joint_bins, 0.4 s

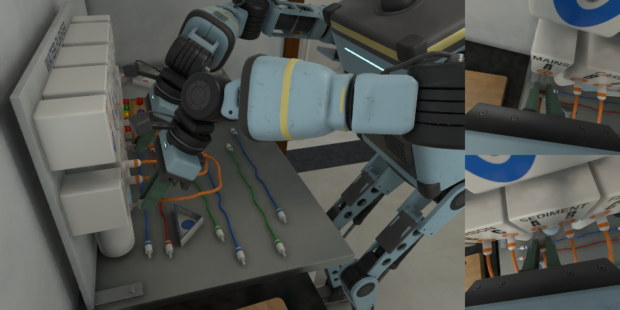R joints 128 -3 -104 56 -102 68 -116, 696 32 1007, 54 0 -84, -1 -100 -1, 13. L joints 137 33 -116 83 -98 56 -125, 693 219 1009, 55 0 -83, 0 -100 0, 13. Torso joints 410. Base. Camera 684 698 1409, -23 -80 -56, -96 27 1

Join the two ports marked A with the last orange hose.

120 115 130 89 131 122 103 0 118 117 132 99 137 125 109 0 128 128 128 128
